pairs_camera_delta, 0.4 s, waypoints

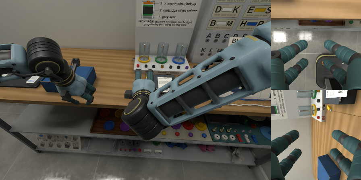R 30 -26 467, 6 -37 93, -2 93 37, 52, tips 19 -34 131, 19 34 131, -19 34 131, -19 -34 131. L -196 30 483, 2 46 89, 100 5 -5, 26, tips 19 21 131, 19 -21 131, -19 -21 131, -19 21 131. Base. Camera 1349, 0 -72 -70

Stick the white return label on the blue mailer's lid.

R: position x=+0 y=+0 z=+0 rotation rx=+0.0 ry=+0.1 rz=+0.0 grip=-1 index index_x=+0 index_y=+0 index_z=+0 middle middle_x=+0 middle_y=+0 middle_z=+0 ring ring_x=+0 ring_y=+0 ring_z=+0 | L: position x=+0 y=+0 z=+0 rotation rx=+0.0 ry=+0.1 rz=-0.1 thumb thumb_x=+0 thumb_y=+1 thumb_z=+0 index index_x=+0 index_y=-1 index_z=+0 middle middle_x=+0 middle_y=+1 middle_z=+1 ring ring_x=+0 ring_y=+0 ring_z=+0 | base forward=-25 left=-61 turn_left=-0.1
